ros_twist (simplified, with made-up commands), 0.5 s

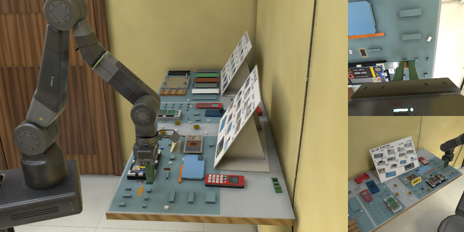R 396 -219 63, 0 0 -100, -36 -93 0, 13. Base. Camera 222 -1244 712, 23 89 -39, 96 -26 -4

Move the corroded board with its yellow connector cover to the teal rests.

twist: {linear: {x: 0.007, y: -0.106, z: -0.065}, angular: {x: 0.00, y: 0.00, z: 0.00}}
gripper: {position: 0.010}
cmd_vel: {linear: {x: 0.000, y: 0.000}, angular: {z: 0.000}}
